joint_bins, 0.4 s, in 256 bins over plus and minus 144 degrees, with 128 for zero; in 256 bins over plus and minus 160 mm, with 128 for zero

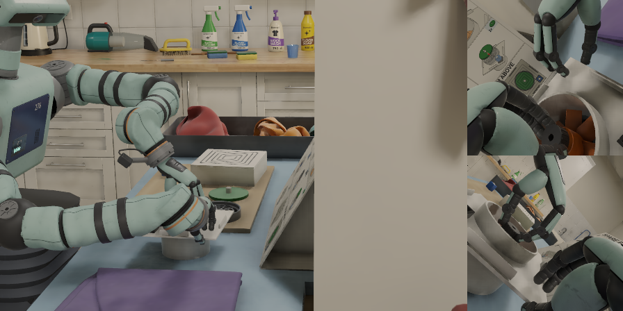R joints 56 50 -21 66 149 -96 -46, 595 -223 873, 4 49 -87, 7 87 50, 22, tips 13 22 104, 18 56 105, 3 57 105. L joints 104 13 -76 80 83 -102 118, 534 -145 883, 0 1 -100, -100 8 0, 17, tips 13 -25 104, 16 -56 105, 3 -54 104. Torso joints 162. Base. Camera 953 -1605 1400, -20 95 -25, 98 20 -2

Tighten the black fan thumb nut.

128 128 128 128 128 128 128 69 127 128 128 128 128 128 128 128 128 120 134 136 128 131 152 67 8 126 137 133 128 122 131 128 125 129 128 128 128 128
